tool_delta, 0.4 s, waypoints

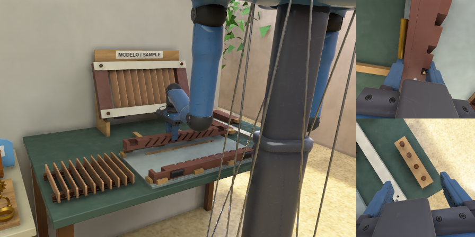R 633 377 1459, -9 85 51, 98 0 18, 94. L -6 501 1328, -1 100 0, 54 0 -84, 45. Base. Camera 558, 2 30 96, 100 -5 0

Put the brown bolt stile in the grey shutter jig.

R500500500 L500499503500502500490 B500500500
